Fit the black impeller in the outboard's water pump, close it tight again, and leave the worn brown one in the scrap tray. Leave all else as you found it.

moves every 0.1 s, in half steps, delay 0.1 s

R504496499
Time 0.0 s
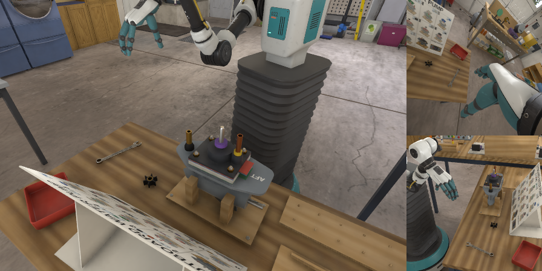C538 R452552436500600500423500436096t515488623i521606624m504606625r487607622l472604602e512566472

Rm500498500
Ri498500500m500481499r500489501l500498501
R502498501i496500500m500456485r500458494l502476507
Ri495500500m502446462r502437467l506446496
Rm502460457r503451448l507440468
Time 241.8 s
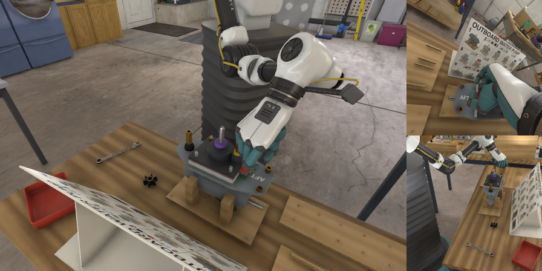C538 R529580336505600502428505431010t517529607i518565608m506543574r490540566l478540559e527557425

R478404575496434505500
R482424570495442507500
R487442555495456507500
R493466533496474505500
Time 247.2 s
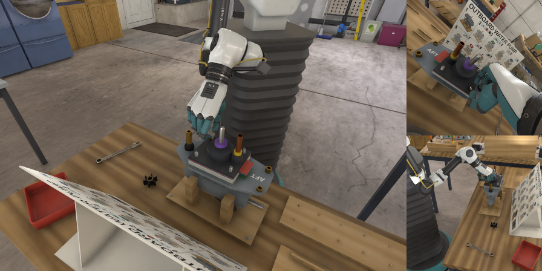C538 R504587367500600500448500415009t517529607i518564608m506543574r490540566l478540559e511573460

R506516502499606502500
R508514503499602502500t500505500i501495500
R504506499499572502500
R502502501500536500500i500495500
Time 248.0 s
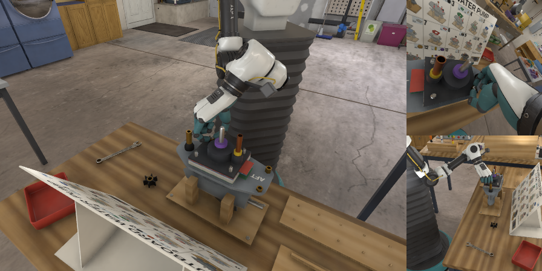C538 R504591366500600500410500457003t518532606i518557608m506543574r490540566l479540559e523571452

R501496503500398500500t501514493i502489492m500500497r500500497
R501496503498396499500t501511495i502490495r500500498
R501496503497426501500t500503498i501496498m500500501r500500501l500500501
R501496503498470499500t499498500i500501500m500500502r500500502
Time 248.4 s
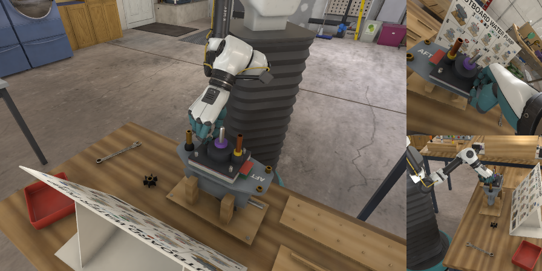C538 R504591366500600500447500415002t519534606i519558608m506543571r490540564l478540557e513573460

R503498503500532500500t499495501i499503500m500500502
R503498503500578500500t499495502l500500501
R508498503500604500500t500499500i500502500
R506496500499604502500t500506499i500495500m500500501r500500501l501499501
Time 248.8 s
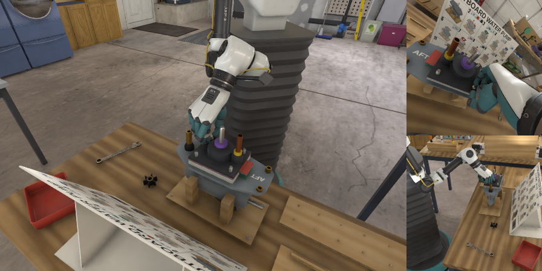C538 R504591367500600500423500436008t518529607i519560608m506543573r490540565l478540559e519573457

R504496501499574502500t500506499i500495500
R500496500499538502500i499500500
Rt500501499i501497498
R501498503500494500500t501507496i502491495m500500498r500500498l500501498
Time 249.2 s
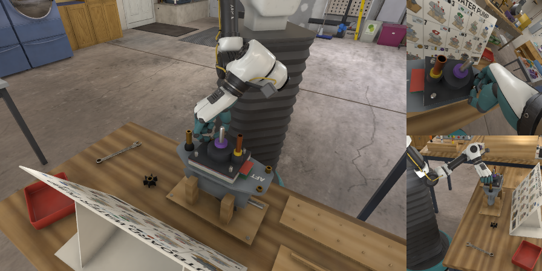C538 R505591366499600500406499465003t517533607i518559608m506543574r490540566l479539560e524570451

R501498503500460500500t502513493i503486492m500500497r500500497l501500497
R499498502500422500500t502515492i503485491m500500497r500500497l501500497
R499498502500396500500t501513493i503487492m500500497r500500497l501500497
R500498500500394500500t501511494i502489494
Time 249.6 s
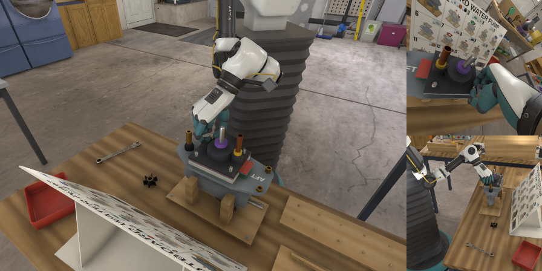C538 R504591366500600500428500431003t518533606i518558608m506543571r490540563l479539556e518573458

R500498500500426500500t500504498i501496498m500500501r500500501l500500501
R501498503500472500500t500499500i500501500
R501498503500532500500t499496501i499503500
R503498503500576500500t499496500i499504500
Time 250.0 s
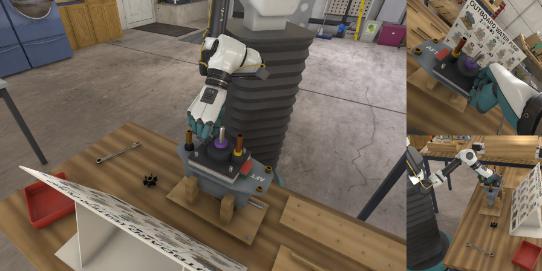C538 R504590366500600500451500413003t519533606i518559608m507543571r491540563l479539557e509573462

R506496502500604500500
R508496503499604502500t500505500i501495500m500500503r500500502l500500502
R504496499499574502500t500505500i501495500
R502496501499538502500i501495500l500500502
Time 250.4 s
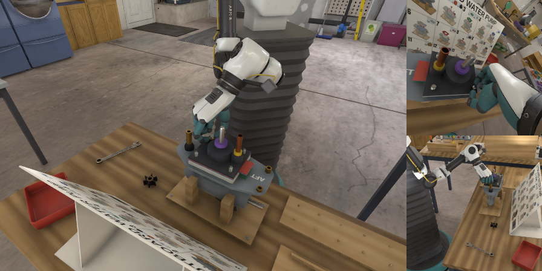C538 R505591367500600500408500461003t518533607i518559609m507543574r491540565l479539559e524571452

Rt500503500i500500499
R501496503500492500500t501503498i501495497m500500499l500500499
R501496503500458500500t501509494i502489493m500500497r500500497l500500497
R500498500500422500500t502513492i503485491
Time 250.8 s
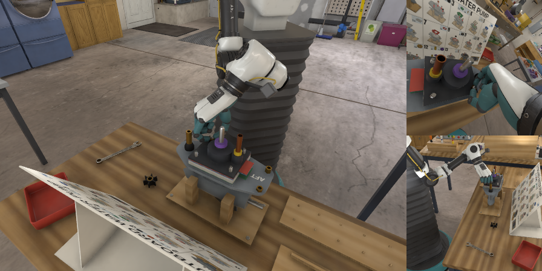C538 R505591367500600500407500462002t518534606i519558608m507543574r491540565l479539559e525570451

R500498500500396500500m500500497r500500497l501501497
R500496500500396500500t500511495i502488494
R502496501500426500500t500504498i501496498m500500501r500500501l500500501
R502498501500472500500t499499500i500501500
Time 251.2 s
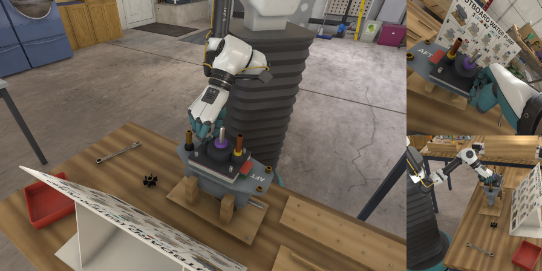C538 R504590366500600500451500413001t519534606i518558608m507543571r491540562l479540556e510573461

R504498501500532500500t499496500i500504500
R503498503500578500500i500504500
R506498502500604500500t500497500
R506496502499604502500t499505501i500495500m500500502r499500503l500500502
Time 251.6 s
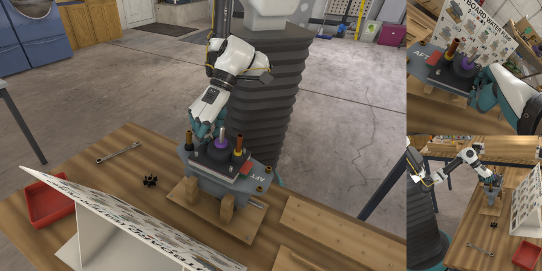C538 R504591367501600500423501436007t518530606i518562608m507543572r491540564l479539557e519573457

R504496501499574502500t499505501
R502496501499538502500t499504500i500497499l500500502
Rt500500499i501496498
R501498504500494500500t501506496i502491495m500500498r500501498l501500499
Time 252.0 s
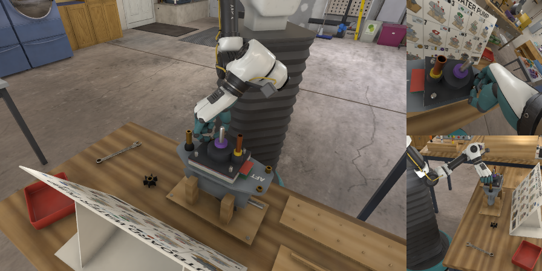C538 R505591367500600500406500465003t517533607i518559608m507543574r490540566l478539560e525570451

R499498502500460500500t502512493i503487492m500500497r500500497l501500497
R499498502500422500500i502488493m500500497
R500498500500396500500t502514493i501487492m500500497r500500497l501500497
R500496500500394500500t503510495i500489494
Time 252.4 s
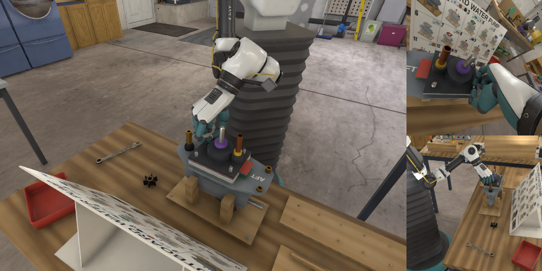C538 R504591366500600500428500431002t517534606i518558608m507543570r490540563l479539556e518573458

R502496501499428502500t500504498i502496498m500500501r500500501l500500501
R502496501498466499500t499499500i502501500
R504498501498492499500t499496500i500504500
Rt500495501i501504500
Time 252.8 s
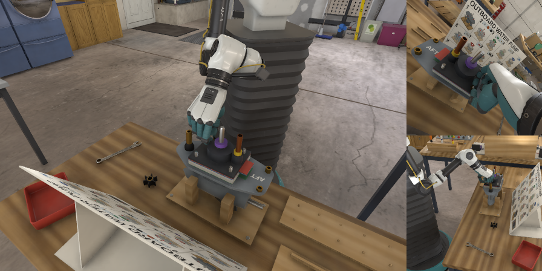C538 R504590366500600500453500412003t516533606i521559608m507543571r490540564l479539557e509573462

Rt500497500i501503500
R502496501t501500500i500503500m500500501r500500501l500500501
hold
Ri499502500
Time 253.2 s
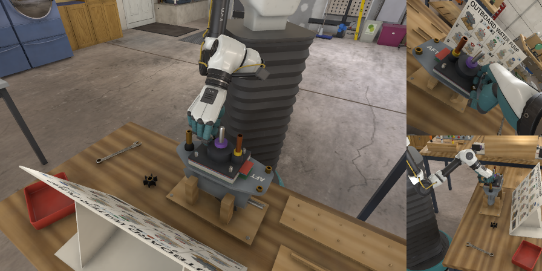C538 R504591366500600499453499412008t517530606i521563608m507543572r490540565l478539558e509573462

Ri499501500m500500501
Ri498500500m500500502r500500501l501500501
Ri498500500
Ri498500500
hold
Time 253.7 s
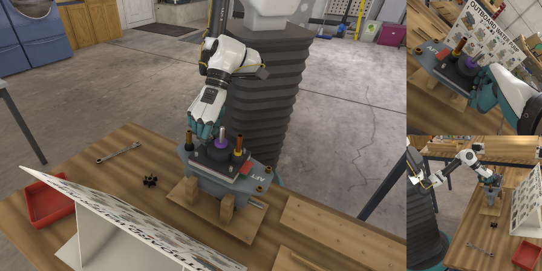C538 R504591366500600499453499412008t517531606i519564608m507543574r490540566l479539559e509573462

hold
hold
R502498501
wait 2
R502498501500540500500
R501498503500578500500
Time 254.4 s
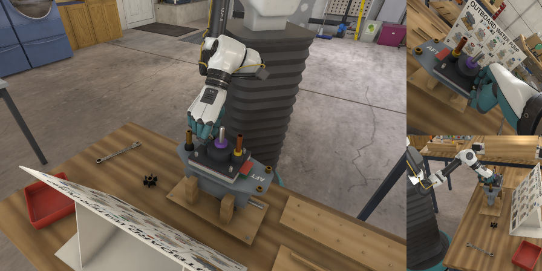C538 R504591366500600499448500415008t517531606i518564608m507543574r490540566l479539559e511573461

R506498502500606500500
R506496502501604503500t500505500i500495500
R506496502501574503500
R501496503499536502500i501495500
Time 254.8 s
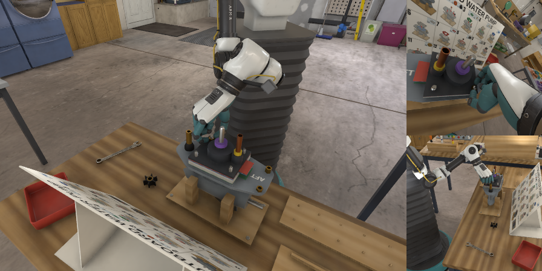C538 R505591367500600500410500457005t517533606i518561608m507543574r490540566l479539559e522572454

R499498502500510500500t500497500
R499498504500494500500t501503498i501495497m500500499r500501499
R499498502500458500500t502510495i502490494m500500497r500500497l500500498
R502498501500422500500t502515492i502487492
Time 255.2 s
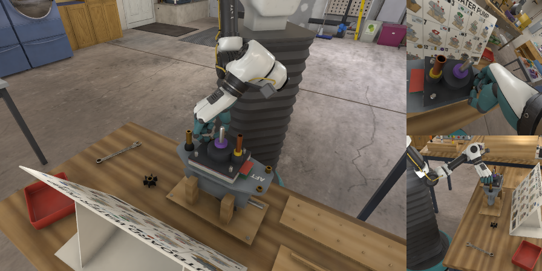C538 R504591367500600500409500457003t517533606i519558607m507543573r490540565l479539559e523571453

R500498500500396500500i502488493m500500497r500500497l501500497
R501498498500396500500t502512494i499489494
R500496500500428500500t501503499i496497498m500500501r500500501l500500501
R502498501500472500500t501498501i500502500
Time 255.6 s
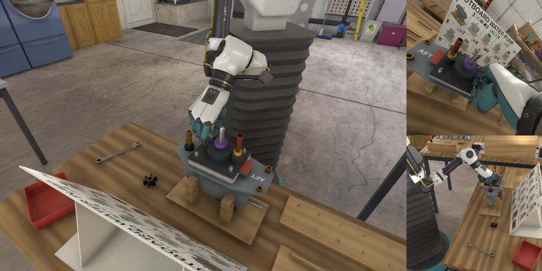C538 R504591366500600500450500413002t517534606i518558608m507543570r490540562l479539556e510573461

R501498503500530500500t500496500i501504500
R503500503500576500500
R506498502500604500500t500497500
R506496500499604502500t500505500i499495500m499500503r500500502l500500502
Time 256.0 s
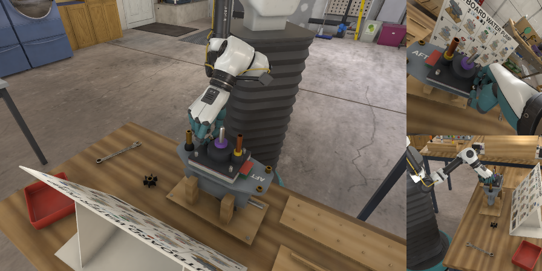C538 R504591367500600500423500436007t517530606i519561608m507543572r490540564l479539558e519573457

R504494501499574502500t500505500i499495500
R502496501499538502500i499495500
R501498503500510500500t500501499i500497498
R501498504500492500500t502507496i502492495m500500498r500501498l501500498
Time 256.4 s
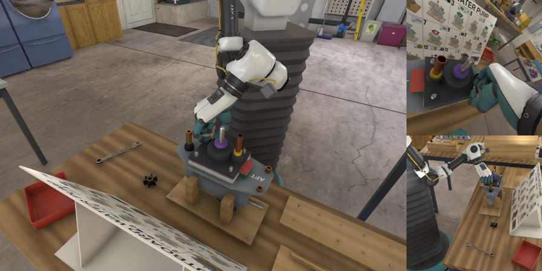C538 R505591366500600500406500466003t517533607i518558608m506543574r490540566l478539560e525570451

R501498503500458500500t502513493i503487492m500500497r500500497
R499496502500422500500t502514492i503486491m500500497r500500497l501500497
R500498500500396500500t501516492i503485491m500500497r500500497
R500498500500396500500t501512494i503488493
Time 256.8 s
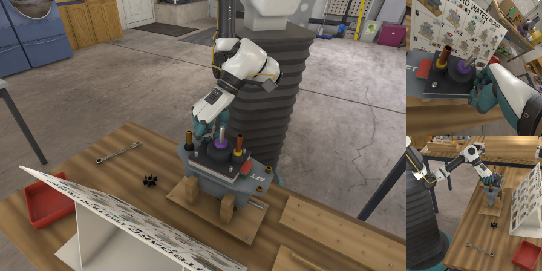C538 R504591366500600500428500431003t518533606i518558608m506543571r490540562l479539556e518573458

R500496500499426502500t500504498i501496498m500500501r500500501l500500501
R502498501500472500500t501498500i498501500
R504498501500530500500t501496500i496504500
R506498502500578500500t500495502i498505500
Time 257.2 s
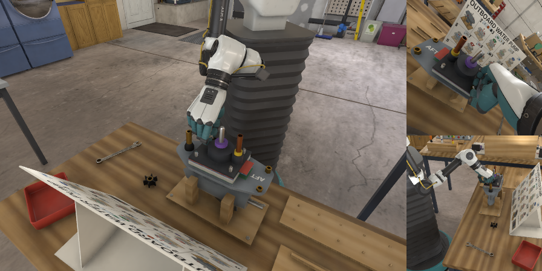C538 R504591366500600500447500415005t518532606i519559608m506543571r490540563l479539557e511573461

R508496503500604500500t500497500i499503500
R506496502499604502500t500505500i500495500m500500503r500500503l500500502
R502496501499574502500i500495500
R500496500499536502500i500499500
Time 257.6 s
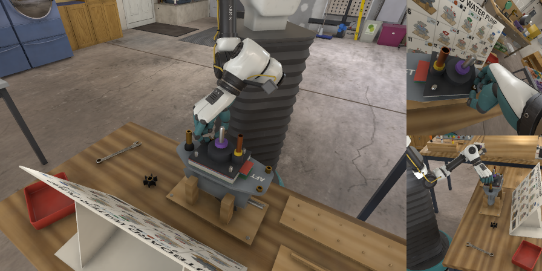C538 R505591366500600500408500461003t518533607i518559609m506543574r490540566l479539559e524571452

Rt500499499i500499499
R501496504500494500500t500504497i501493497m500501499r500500499l500500499
R501498503500460500500t501510494i502488493m500500497r500500497l500500497
R499498502500422500500t501514492i503485491m500500497
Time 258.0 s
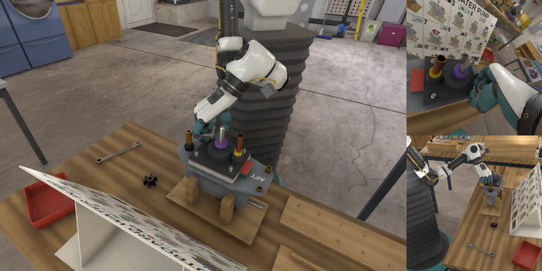C538 R505591366500600500409500458003t518533606i518558608m506543573r490540565l479539558e524571452

R500498500500396500500t501512494i502487493m500500497r500500497l501501497
R500498500500394500500t501510496i502490495
R502498501498426499500t501503499i497496498m500500501r500500501l500500501
R504498499498470499500t501498500i495502500
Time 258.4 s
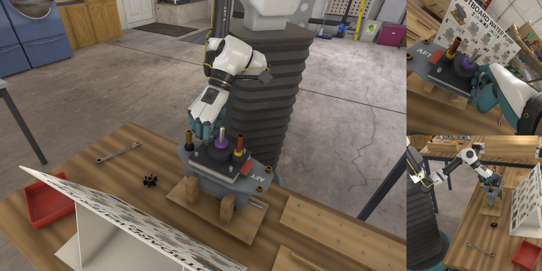C538 R504591366500600500447500416001t517534606i522557608m506543570r491540562l479540555e513573460

R504498501500530500500t500495501i498504500
R504498501500578500500t500495502i499504500
R506498502500604500500t500497500
R506496502499604502500t500506499i500495500m500500503r500500502l500499503
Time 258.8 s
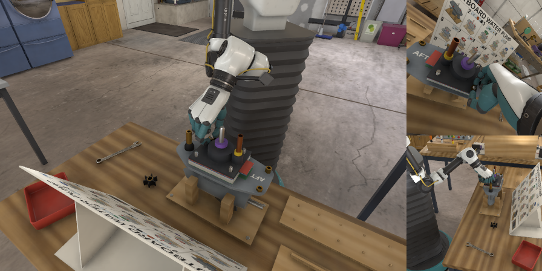C538 R504591367500600500423500437008t517529607i519561608m506543572r491540564l479540557e519573457

R503496503499572502500t500506499i500495500
R501496503499538502500i500497500
R501498503502510501500t500500499i500497498
R501498503502494501500t501506496i502491495m500500498r500501498l501501498
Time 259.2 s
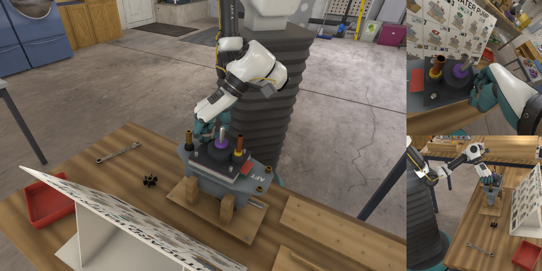C538 R505591366499600500406499465003t517533606i518559609m506543574r491540566l478539560e525570451

R501498503500458500500t502512494i503486492m500500497r500500497
R499496502500422500500t502514493i503485491m500500497l501500497
R499496502500396500500t501510495i502489494m500500497r500500497l501500497
R499498502500396500500t501508496i502491495l500500498
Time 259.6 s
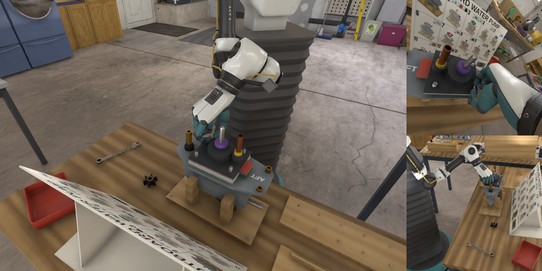C538 R504591366500600500427500431002t518533606i518558608m506543571r491540562l479539557e518573458

R499496502498426499500t500503499i501497499m500500501r500500501l500500501
Rt500499500i500501500
Rt499496501i499503500
R504498501t499495501i499504499
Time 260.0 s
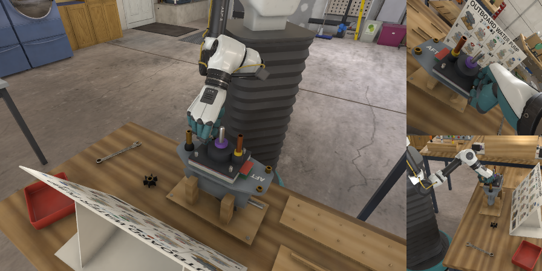C538 R504591366500600500453500412005t518532606i518560609m506543571r491540563l479539557e509573462

Rt499497500
Rt500501499i500503500m500500501r500500501l500500501
Rm500500502r500500502
Rt500501500i500501500l500500502
hold
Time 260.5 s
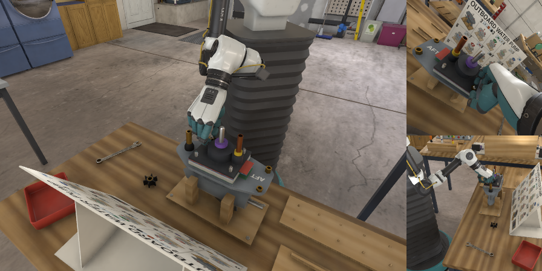C538 R504591366500600500453500412008t517530606i518564608m506543573r491540565l479539559e509573462

Rr499500501
Rm500500501
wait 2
R502498501500538500500
R502498501500578500500
R506498502500606500500
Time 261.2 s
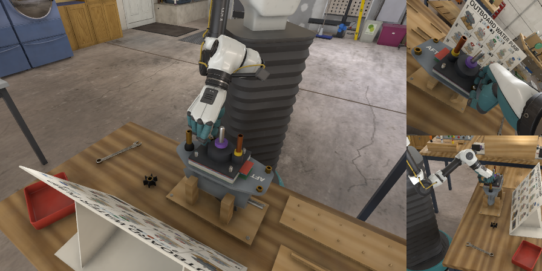C538 R504591366500600500442500419008t517530606i518564608m506543574r490540566l479539560e515573459

R508496503501604503500t500505500i500495500
R506496502501574503500
R502496501499538502500i500495500
R499496502500510500500t500497500i500499500
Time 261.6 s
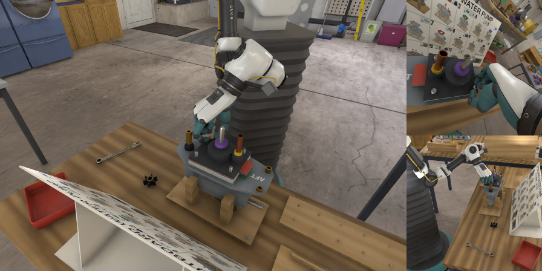C538 R505591367500600500407500463003t517534607i518560608m506543574r490540566l479539560e525570451

R499496504500494500500t501503497i501495497m500501499r500500499l500500499
R499498502500458500500t502510494i502490494m500500497r500500497l500500497
R499498502500422500500t502515492i503487492m500500497l501500497
R500498500500396500500m500500497r500500497
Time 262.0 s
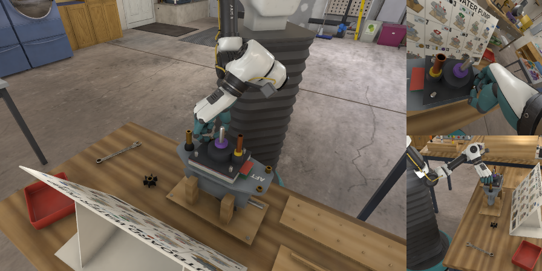C538 R505591366500600500409500457003t518533606i518558607m506543573r490540565l478539558e523571452

R500496500500396500500t501511495i502489495m500500498l501500499
R501496498500426500500t500503499i500496498m500500501r500500501l499500500
R503498499500472500500t500498500i499501500l499500501
R504498501500532500500t499495501i499504500l500500501
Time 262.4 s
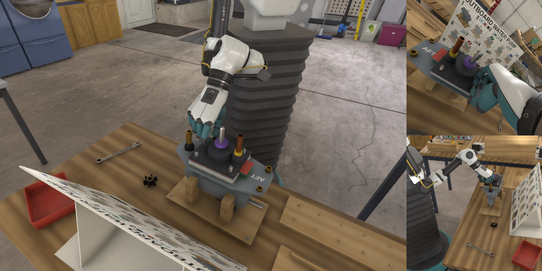C538 R504591366500600500453500412002t519534606i520558608m506543571r490540563l478539557e509573462

R504498501500578500500t499496501i499504500
R506498502500604500500t499498500
R506496502499604502500t499505500i500495500m500500503r500501503l501500502
R504496501499574502500i500495500
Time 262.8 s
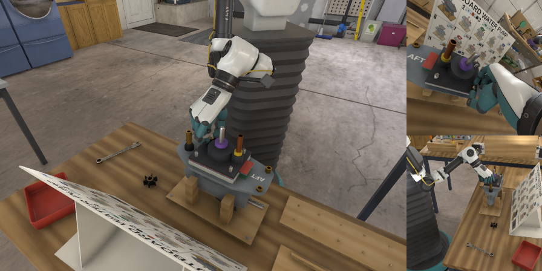C538 R504591367500600500418500443007t518530606i518562608m506543572r490540564l478539558e522571454

R502496501499538502500i500498500
R501498503500510500500t500501499i500497498
R501498504500492500500t501507496i501492495m500500497r500500497l500500498
R499496502500458500500t502512493i503487492
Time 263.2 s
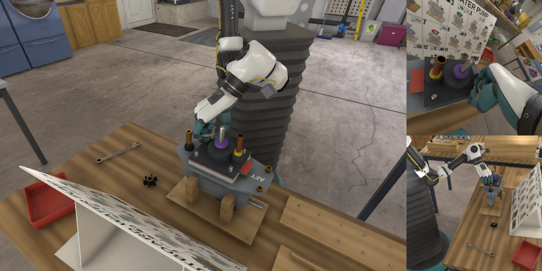C538 R505591366500600500406500465003t517533606i518559608m506543574r490541566l479539559e524570451

R499496502500422500500t502514492i503486492m500500497r500500497l501500497
R500496500500398500500t502513493i501487493m500500497r500500497
R500496500500396500500t502508496i499492496r500500498
R499496502498426499500t500503499i500497499m500500501r500500501l500500501
